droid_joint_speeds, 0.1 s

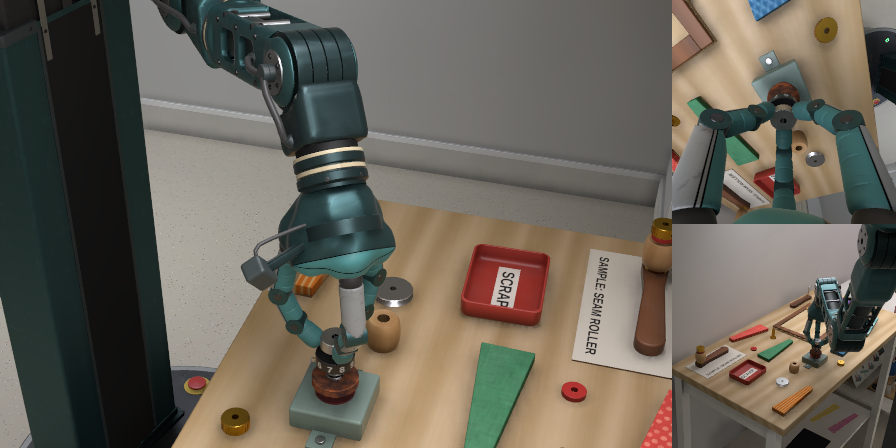R joints 33 21 80 -6 -62 -170, 484 -278 91, 0 0 -100, -74 67 0, 20, tips 0 -19 152, 16 9 152, -16 9 152. Torso joints 835. Base. Camera 853 -910 707, -42 72 -56, 86 51 0

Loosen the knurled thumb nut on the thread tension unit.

[0.00, 0.01, -0.02, 0.00, 0.01, 0.00, 0.86, 0.000, -0.024, 0.006, 0.026, 0.010, 0.005, -0.026, 0.010, 0.005, 0.000, 0.000, 0.000, 0.00]
